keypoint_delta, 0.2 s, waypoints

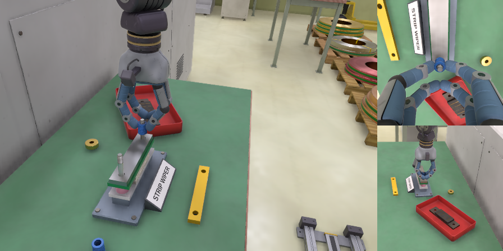R -70 323 521, -1 100 0, -98 -1 19, 13, tips 19 -14 146, 18 14 146, -18 6 143, -18 -6 143. Base. Camera 433, 3 54 84, 100 -6 0

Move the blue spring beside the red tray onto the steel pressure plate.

R500513500488500502512500498t500511495i500485493m500494497r500506497 B500500500
